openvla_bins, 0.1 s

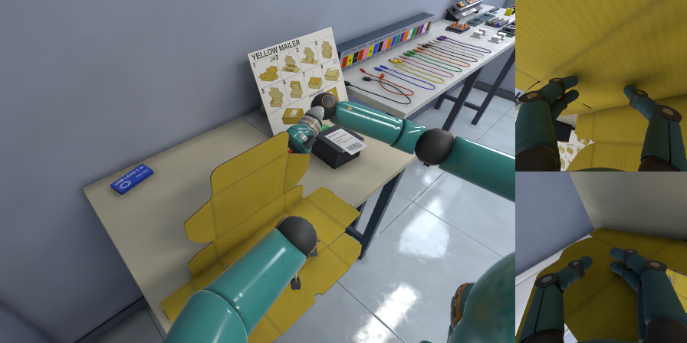R 38 8 741, -60 77 -21, 55 59 60, 25, tips 0 -22 145, 12 20 147, -12 20 147. L 68 188 709, 3 33 94, -100 7 0, 66, tips 0 42 146, 12 -40 146, -12 -41 146. Base. Camera 1444, 0 -73 -68

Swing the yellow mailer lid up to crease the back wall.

132 138 123 144 118 125 53 128 128 128 128 128 128 128 128 128 128 128 128 128 128 128 136 128 128 128 128 128 128 128 128 128 128 128 128
